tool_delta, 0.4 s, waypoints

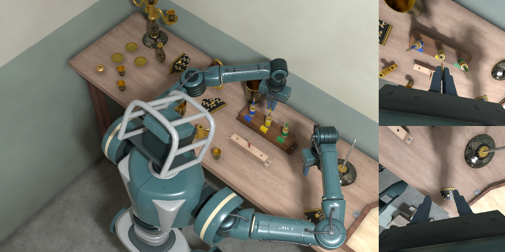R 403 1478 863, 1 100 0, 97 0 22, 49. L 287 1490 1151, 0 100 -1, 86 0 -51, 5. Base. Camera 2559, -1 81 58, 100 2 0

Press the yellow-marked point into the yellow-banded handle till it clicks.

R500500500 L511497502501501499495 B500500500
